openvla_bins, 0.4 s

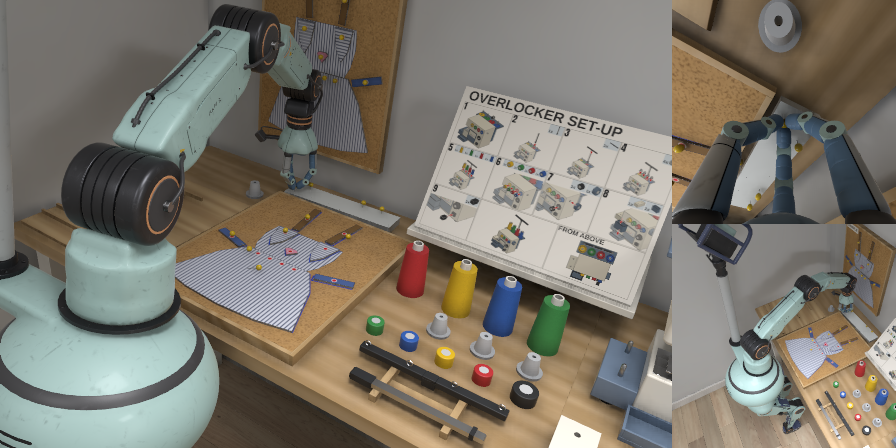R -102 -102 1482, -10 87 48, 52 -37 77, 4, tips 0 -10 146, 10 5 146, -9 5 146. Base. Camera 668, 9 -87 -49

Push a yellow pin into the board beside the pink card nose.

129 121 124 128 128 128 0 128 128 128 128 128 128 128 128 128 128 128 128
